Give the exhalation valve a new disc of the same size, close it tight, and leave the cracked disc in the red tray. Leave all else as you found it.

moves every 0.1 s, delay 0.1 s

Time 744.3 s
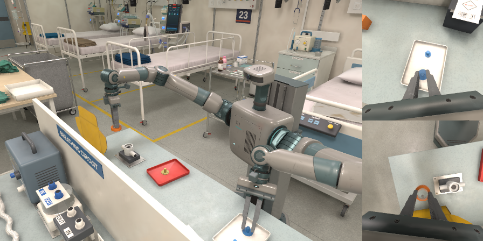C526 R413659550500600501544501410035e470607611 L560688407482591462409500542011e644620389

hold
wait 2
L500490501
L500479501
L500463502e502483506
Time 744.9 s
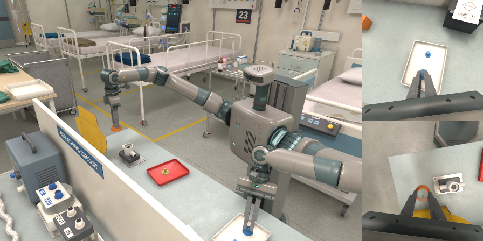C526 R413659550500600501544501410035e470607611 L560686407482591462409500542010e644620389

L498452504e501476508
L489447512500502500500e488467511
L478450521499503500500e474461513
L465463532499506500500e459458514
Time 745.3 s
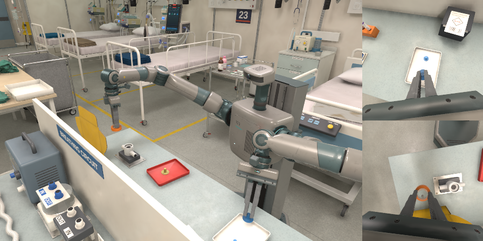C526 R414658550500600501544501410035e470607611 L558670409482591462410499543010e644612392

L456478539500508500500e449460516
L451490543500509500500e443466516
L450496545500510501500e442472517
R502499500499500500500 L450498546500512501500e442477518
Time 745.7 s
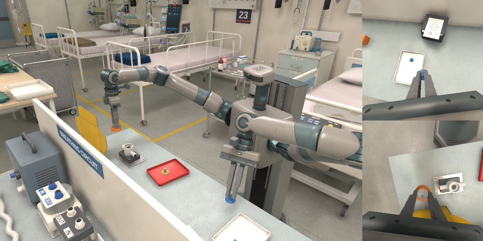C526 R413659550500600501544501410035e470607611 L542663422479590463414501551010e628598397

L450498546501513501500e444481519
L450499546501515500500e446486519
L450499546501516501500e447490520
L450499546500518501500e449494520
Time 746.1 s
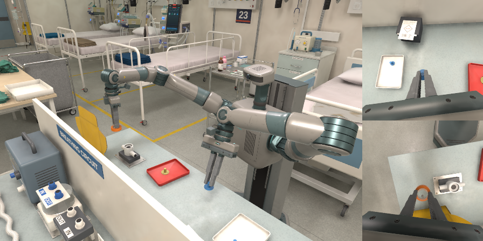C526 R414659550500600500544500410035e470607612 L525662439474591467423501564010e608590404

L450498546500519501500e451497520
L449498546500521501500e453500520
L449498546501521501500e454503519
L450498545501522501500e455506519
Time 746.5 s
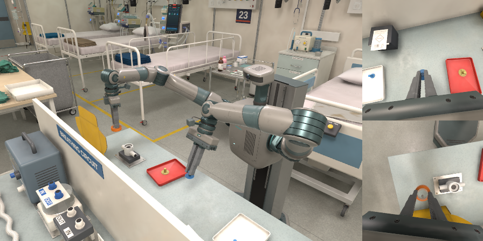C526 R413659550500600500544500410035e470607612 L507662455467591474440501580010e591587412

L450498546501522501500e456509519
R501499500 L450498546500523501500e457511521
L450498546500522501500e457512523
L451498546500521501500e458513524
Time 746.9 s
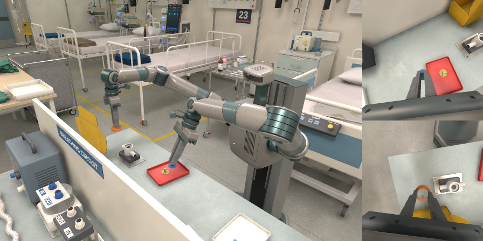C526 R413659550500600500544500410035e470607612 L489662471461591484463501593010e575589420

L451498545500520501500e458514525
L451498545500519501500e458516528
L451498545500518501500e459517530
L451498545500517501500e460518534
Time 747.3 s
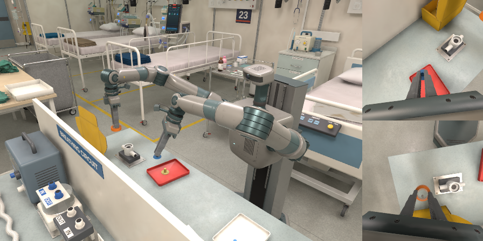C526 R413659550500600500544500410035e470607612 L471661488459591494486501599010e560593430

L451498545500515502500
R502498500 L451498545500513502500
L451497545501511502500
L452497544501510501500
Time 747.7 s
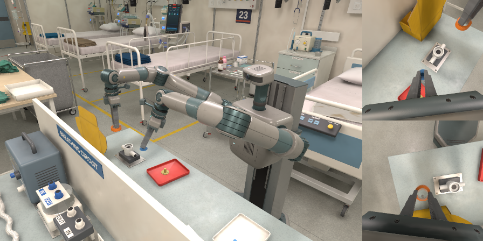C526 R413659550500600500544500410035e470607612 L454661504458591501504500600010e546599443

L453498543500509501500
L458503538500508501500
L465508532500506501500
L477513520
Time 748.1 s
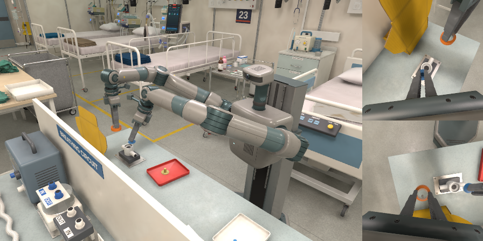C526 R413659550500600500544500410035e470607612 L438662519459591506515500599010e534606462

L488515509
L497512502
L501506499500500501500
hold
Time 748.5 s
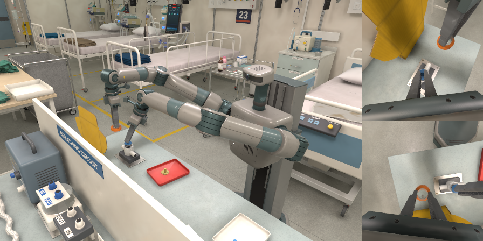C526 R413659550500600500544500410035e470607612 L433667523458591507517500599010e530611469

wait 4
L502498499
hold
hold
L502502499
L503506499
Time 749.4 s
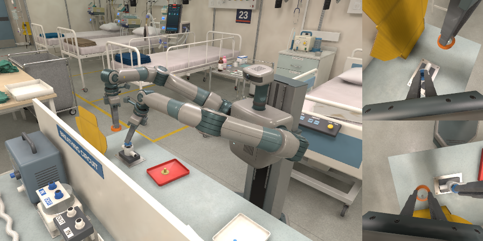C526 R413659550500600500544500410035e470607612 L433667523458591507517500599010e530612468

L502509499
L502509499
L502508500
L502507500
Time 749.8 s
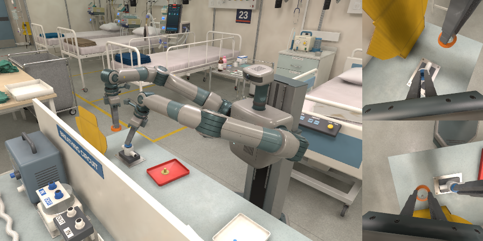C526 R413659550500600500544500410035e470607612 L433670523458590507517500599010e530613467

L502505500
hold
hold
L501498499500500500519
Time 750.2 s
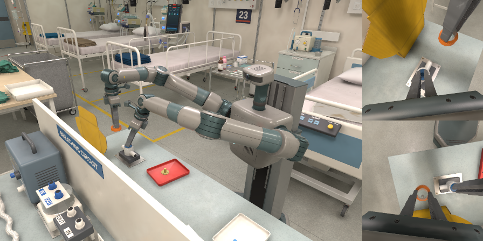C526 R413659550500600500544500410035e470607612 L433672523458591507517500599010e530614466

hold
hold
L502499500
hold
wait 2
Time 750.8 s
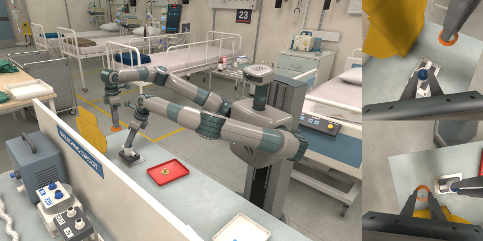C526 R413659550500600500544500410035e470607612 L433672523458591507517500599029e530614466

L501490500500500500504
R502499498 L503480500500500500513
R507498493500498500500 L509466498
R513498485500495500500 L520459495500500501508
R521497476500490500500 L536462490
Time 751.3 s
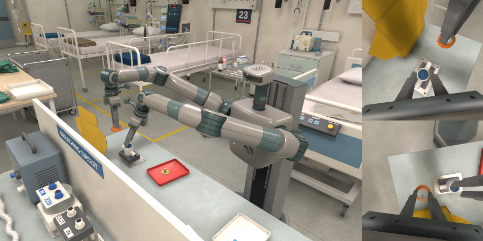C526 R414659549500600500544500410035e470607612 L434667523458591507517500599042e531611467

R525497469500486500500e497500485 L551471486500500500509
R526498468500482500500 L560479484500499500500
R524499469500481500500 L563483484500499499507e533472461
R524499471500480500500 L562484485500499499500
